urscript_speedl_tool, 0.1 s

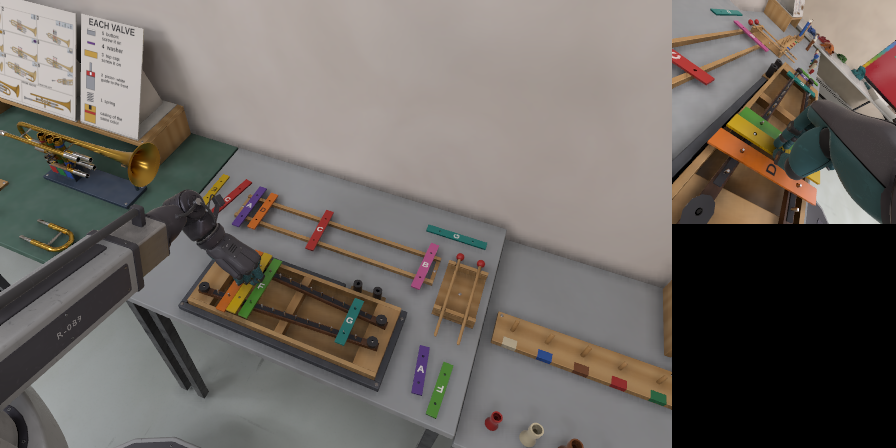R -197 924 620, 2 100 1, 91 -2 -42, 4, tips 16 40 120, 23 55 121, 6 62 123, -8 29 64, -17 31 57. Base. Camera 1000, 0 76 65, 100 -1 0

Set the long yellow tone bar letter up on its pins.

speedl(in_tool([0.000, 0.000, 0.010, 0.00, 0.00, 0.00]), a=5)
rq_move(254)
set_thumb([0.000, 0.000, 0.000])
set_index([0.000, 0.000, 0.000])
set_middle([0.000, 0.000, 0.000])
set_ring([0.000, 0.000, 0.000])
set_little([0.000, 0.000, 0.000])
set_base([0.000, 0.000, 0.00])
